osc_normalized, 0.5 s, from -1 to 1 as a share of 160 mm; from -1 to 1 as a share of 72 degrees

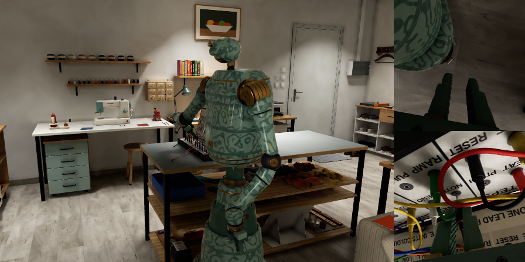R -63 -705 885, -64 17 -75, -26 -97 -1, 10. L 105 259 554, -19 0 -98, -1 100 0, 20. Base. Camera 807 1411 1404, -37 -91 -20, -93 38 1

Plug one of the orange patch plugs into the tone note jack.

[-0.002, 0.002, -0.074, 0.000, 0.000, 0.000, 1.00, 0.000, 0.000, 0.000, 0.000, 0.000, 0.000, 0.64, 0.000, 0.000, 0.000]
